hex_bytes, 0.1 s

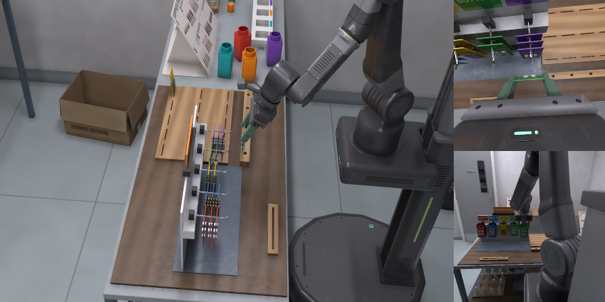R 105 1161 1347, -41 91 2, 5 0 100, 54. Base. Camera 1375, 3 68 73, 100 -4 0

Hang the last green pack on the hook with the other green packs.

7F974F8278008008008C1800800800
